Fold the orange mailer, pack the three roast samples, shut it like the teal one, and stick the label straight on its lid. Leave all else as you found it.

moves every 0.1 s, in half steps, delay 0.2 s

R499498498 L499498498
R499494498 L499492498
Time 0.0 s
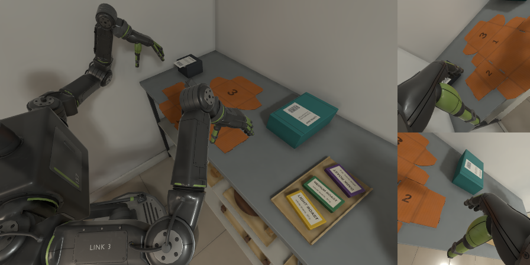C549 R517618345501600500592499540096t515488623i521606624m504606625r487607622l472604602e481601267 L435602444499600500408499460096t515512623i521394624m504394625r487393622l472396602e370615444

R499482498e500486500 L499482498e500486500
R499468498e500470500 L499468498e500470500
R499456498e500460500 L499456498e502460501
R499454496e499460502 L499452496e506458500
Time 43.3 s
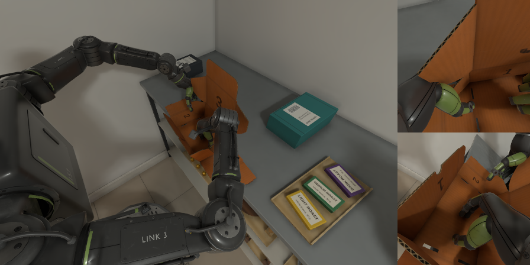C549 R497650365502600498451502587042t515515624i523570624m506575624r490540566l478539560e503603273 L485639406508585448427470439049t515484624i524418625m506423625r490460566l479461560e389576420

Rt499500500i501517501 L443472557478530498500t500495499i500505499m500503499r500500497
Rt500498500i501517501 L442488561488520499500t500506501i500504500m500498501r500500501l500500501
Ri501517500m500509502 L445502550503510497500i500503500m500496501l500500502
L444506524520504489500
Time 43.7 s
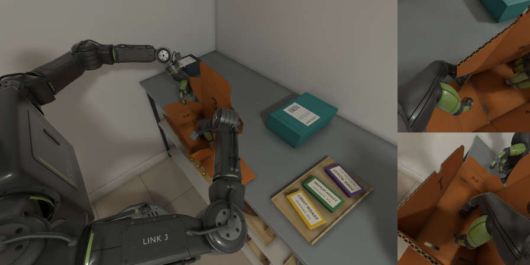C549 R497650365501600499451501587043t515518624i523575626m506578625r490540566l478539560e503603272 L477634412497575434415463462038t515477624i523421625m506426625r490460564l479461557e383581421

L436508500530502479500r500500501
Ri500508499m500506502 L432508482536502472500i500499500e386488501
Ri500504500 L431510471539502469500e382482491
Ri500499500m500506502 L432510467542502468500e387486482
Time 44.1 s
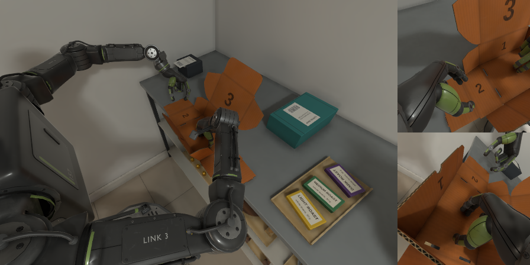C549 R497650365501600500451501587051t515516624i524585626m506580625r490540566l478539560e503603273 L464636419500582443410475463046t515484625i524424625m506422626r490460566l479461559e368581423

Rt501501500i500493500m500506503 L436510467539502471500
Ri500491500 L446508469531502475500
Ri500489500 L456510472527502478500
Ri499489500 L461512475524502479500
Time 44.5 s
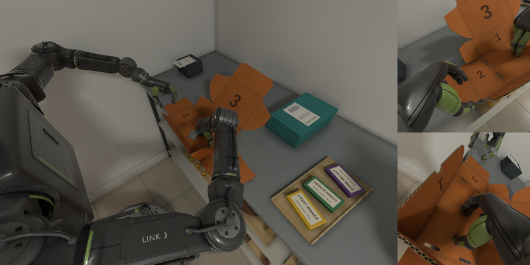C549 R497650366501600499451501587054t514515624i524589625m506578625r490540566l478539560e503603273 L450639414521593470408508461047t515484625i524422625m506422626r490460566l479461559e344579420

Rt501502500i499489500 L466510481521500483500
Ri499489500 L471510484518498486500
Ri499489499 L473510485516498488500
Rt500499500m501508502 L473510485516498488500
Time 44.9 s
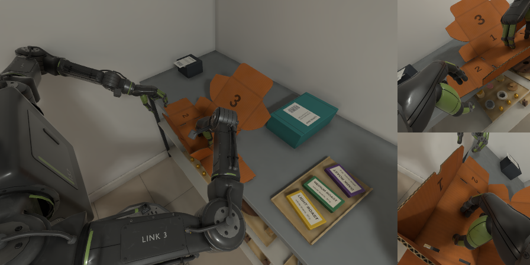C549 R496650366501600500451501587049t515516624i524582626m506577625r490540566l478539560e502603273 L441641410536593488411529464047t515484625i524422625m506422626r490460566l479461559e331579415

Rt500499500i499490499m501509502 L473512485516498486500
Ri500499500 L474514483516498486500
Rt499498500i501505500 L474512483517498484500
Ri501506501m501507503 L472512482517498482500
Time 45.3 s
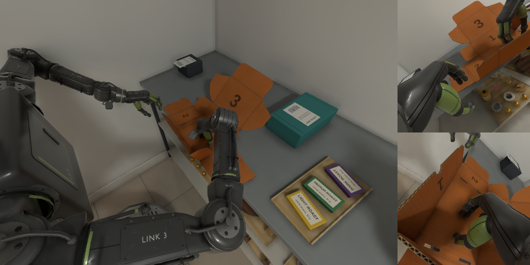C549 R496650366501600500451501587042t516517624i523572625m506578625r490540566l478539560e502603273 L435644407545589499416542467047t515484625i524422625m506422626r490460566l479461559e325579411

Ri501507501 L475516479519498482500
Rt499498500 L486526467523498477500
Rt500499500i500506500 L501534459524500473500
Ri500506500 L524532463518502478500e535572507
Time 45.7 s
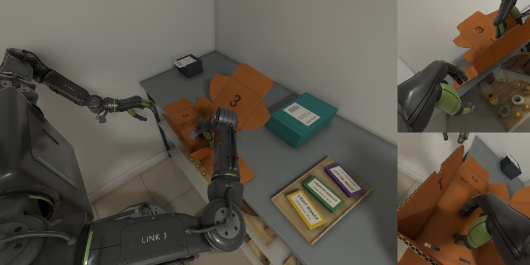C549 R497650366502600500451501587046t515516624i524575625m506579625r490540566l478539560e503603273 L429647404556582512423557472047t515484625i524422625m506422626r490460566l479461559e323579410

Rt500501500 L547520479511504490500
L555494504498506508500
L555468521489506520500
Ri500501501m501506503 L543462516483506526500
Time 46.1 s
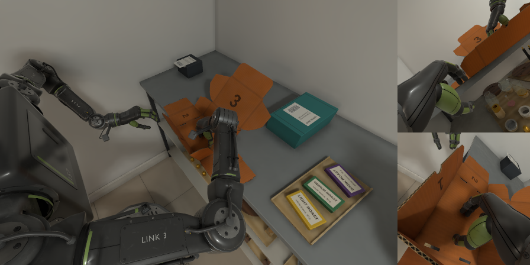C549 R497650366502600500451501587049t515515624i524580625m506578625r490540566l478539560e502603273 L433653398568571521432571481047t515484625i524422625m506422626r490460566l479461559e330592412

L533468507481504526500
Ri500500501 L529472501481504526500
Rm501506502 L530476496477508523500
L534478490472512519500
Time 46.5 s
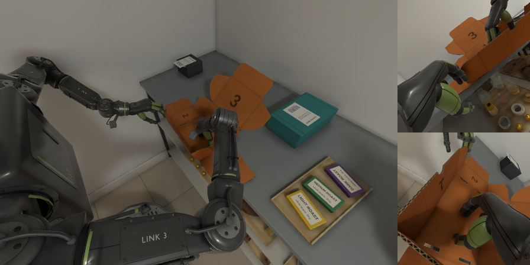C549 R497650366502600500451501587048t515516624i524579626m506578626r490540566l478539560e502603273 L443647400555583510420556477047t515484625i524423625m506422626r490460566l479461559e333588414

Ri500499500 L536482481467516516500
L542490466463524509500i501498500
L542498459460526502500i500499500
L532508451457522497500
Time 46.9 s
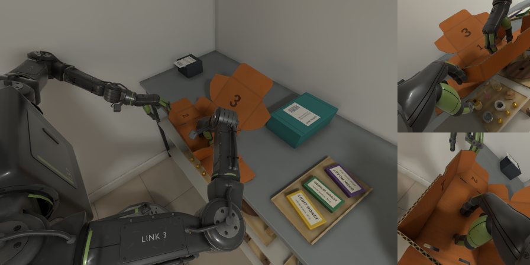C549 R497650366501600500451501587047t515516624i524579626m506578626r490540566l478539560e502603273 L449643398542590488411538475047t515484625i523423625m506422626r490460566l479461559e338584417

L517516444460514496500
Ri500499500 L504520445474508497500i502497501
L496518460487504501500
Ri499498499 L495510480
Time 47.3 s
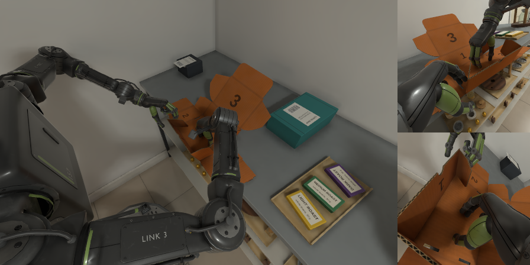C549 R497650366501600500451501587047t515516624i524579626m507577625r490540566l478539560e502603273 L456644387538581456408532479047t515484625i523422625m506422626r490460566l479461559e348583420

L498498501502500501500
L502484525510498501500
Rm500507502 L499474543522494502500i500502500
L480470551534486503500i500503499
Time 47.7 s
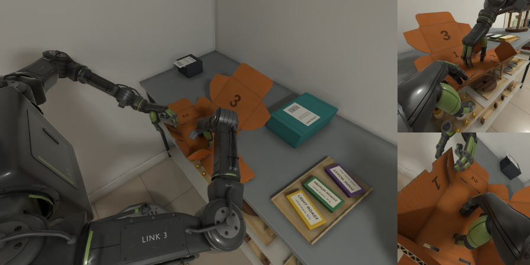C549 R497650366501600500451501587047t515516624i523578625m507578625r490540566l478539560e502603273 L455646382538579451407531479048t515484625i524420626m506422626r490460566l479461559e349586420

L460474547543480503500
Rt500499500i501500500 L446482539546474500500i499500500
Ri501500501 L449488530540476496500
L473492516521486497500
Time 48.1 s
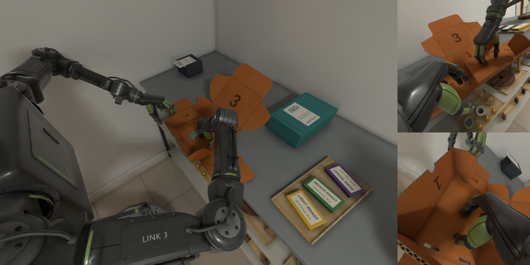C549 R497650366502600499451501587046t515516624i523577625m506578625r490540566l478539560e502603273 L451641393540588474409535478047t515484625i524423625m506422626r490460566l479461559e340583418

L495496503506496500500
hold
hold
Rm500506502
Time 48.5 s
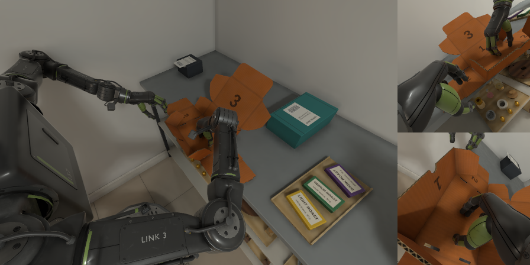C549 R497650366501600500451501587047t515516624i523577625m506578625r490540566l478539560e502603273 L444639398543590496412541474047t515484625i523422626m506422626r490460566l479461559e332583415

hold
L502500501
Rm500505503
Ri501501501
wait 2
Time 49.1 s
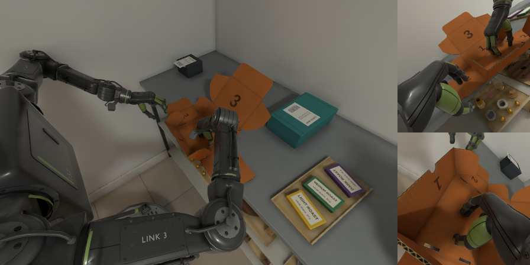C549 R497650366501600500451501587047t515516624i523577625m506578625r490540566l478539560e502603273 L444639398543590495412541475047t515484625i523422626m506422626r490460566l479461559e333583415

Rm500506502 L511500513494504507500
R500522492 L519500530488506515500e521482514
L523496537485506517500
R500524492i501502500 L524494535485506517500
L524498533483506518500
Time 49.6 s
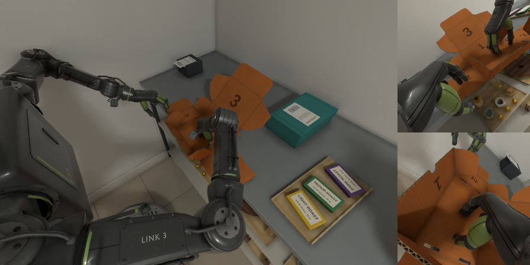C549 R497650366501600500451501587047t515516624i524577626m506578626r490540566l478539560e502603273 L446640401538592490409534475047t515484625i523422626m506422626r490460566l479461559e335581416

L528498536481504518500
Ri501502500 L529498539481502518500
Rm500506502 L535500540480502522500e552504514
L545504547474498528500e574512516
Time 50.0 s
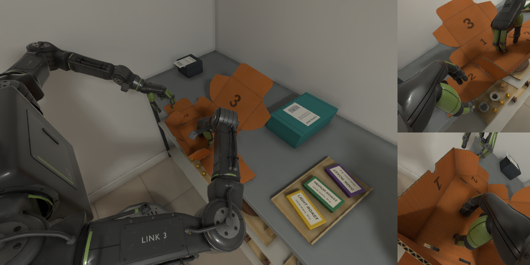C549 R497650366501600500451501587047t515516624i524577626m506578625r490540566l478539560e502603273 L451639409525594477405519475047t515484625i523422626m506422626r490460566l479461559e344577420

L558506553467494532500e600512514
L566504555466490534500
Rt501501500i500503500 L567508551467488532500
Rm499506502 L560510541470486527500
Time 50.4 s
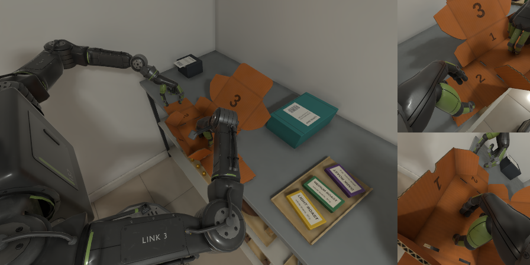C549 R497650366501600500451501587047t515516624i524577625m506578625r490540566l478539560e503604273 L460640418507591458404495473047t515484625i523422626m506422626r490460566l479461559e361579423

L553512535473486524500
L550512524475486518500
Rt501500501 L550512507476488514500
L545508495478488511500
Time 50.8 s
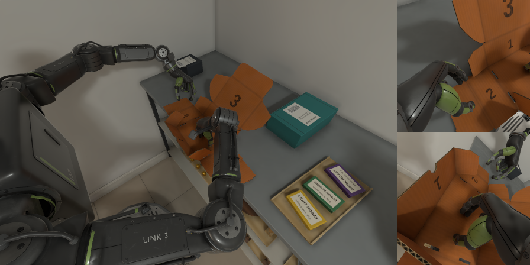C549 R497650366501600500451501587047t515516624i524578625m506578625r490540566l478539560e503603273 L473641427493578437410467470047t515484625i523422626m506422626r490460566l479461559e387583420

L531494475485494509500
Ri501502501 L515476459493500504500
L501462451502512501500
L490458446511524499500e472462519
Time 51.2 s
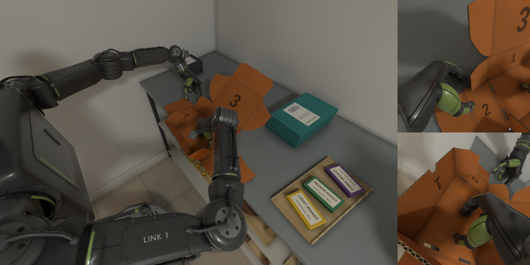C549 R497650366501600499450501587047t515516625i524578625m506578625r490540566l478539560e503603273 L482642425491565425416455471047t515484625i523422626m506422626r490460566l479461559e405587412

L497466435514524495500
L511480428513518489500
Rm500505502 L524498432516504488500i501502500
Rt501499499 L535510439517490490500i501502500
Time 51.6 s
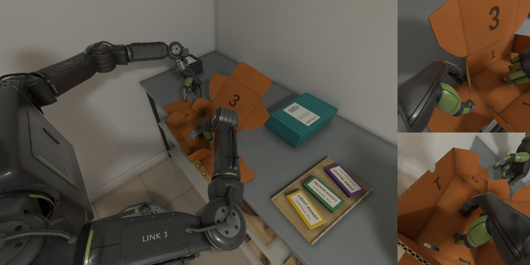C549 R497650366501600499451501587046t515516625i524577625m506578625r490540566l478539560e502603273 L481634413482570431412457480048t515484625i523421626m506422626r490460566l479461559e399580416

L539518446521478497500i501501499
L541522455528470503500e525458492
Ri500503500m500504502 L533518469524472502500i500499500e528458489
Rt499500500 L521512483516482500500e523472490
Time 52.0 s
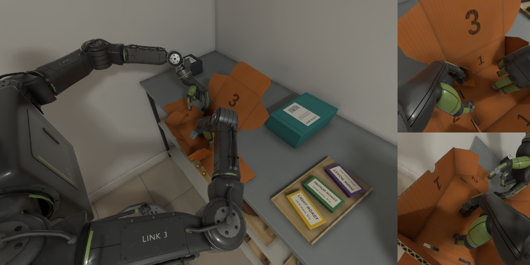C549 R497650366501600500451501587047t516516624i524577625m506579625r490540566l478539560e502603273 L488637400489580440411465470046t515484625i524424625m506423625r490460566l479461559e397577417

Rm501503502 L510506494508490500500
L500500500500498500500
Rm501502503 L487492511490512499500
Rt499501501i499503501 L474482520480522499500
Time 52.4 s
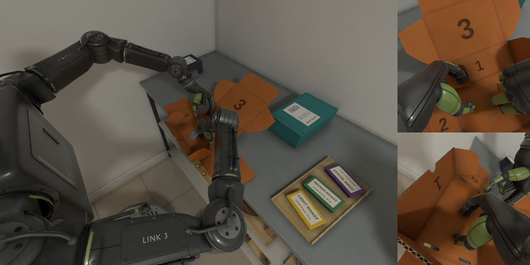C549 R497650366501600500451500587048t516515624i524578625m506579625r490540566l478539560e502603273 L493640396497587451418470452047t515484625i524423625m506423625r490460566l479461559e401570415

L461476539473528499500i500499500
L452474556471530501500
Ri500502500m501502502 L458480574474520505500
Rt499502500 L470490581481508509500
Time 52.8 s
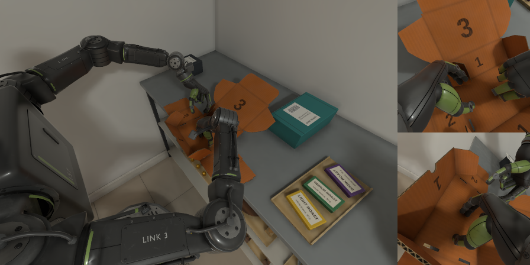C549 R497650366501600500451500587048t515515625i524578626m506579626r490540566l478539560e502603273 L488637400489580441412465468047t515484625i524423625m506422626r490460566l479461559e397576417

Ri500502500 L486496554490502508500
Rt499502499 L495498517
Ri500501500 L500498500501500502500
Rm500502501
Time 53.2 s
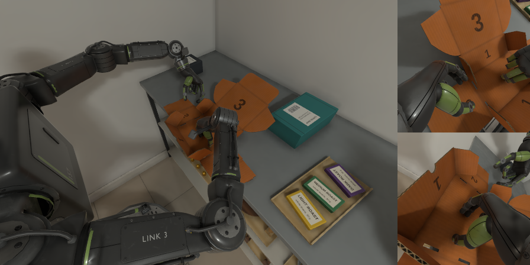C549 R497650366501600500451501587048t516515625i524579626m506578626r490540566l478539560e502603273 L481633415481569431411458482047t515484625i524422625m506422626r490460566l479461559e400581415

hold
Rt500499500 L500496500502502499500
L498484501510518492500
L497470505520538487500
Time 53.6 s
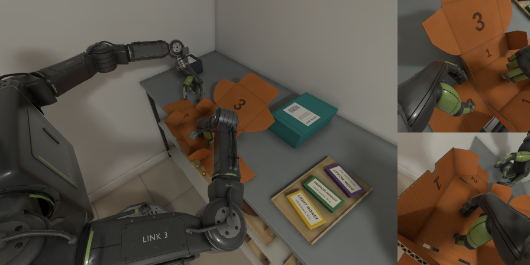C549 R497650366501600500451500587046t515517624i523578625m506578625r490540566l478539560e502603273 L481633415480570431412457482047t515484625i524422625m506422626r490460566l479461559e401581415

Ri500500501 L497462505525548484500e514472493
L495462505525550482500e507468496
Rt501499501 L496464501524550481500
L498468499522548481500
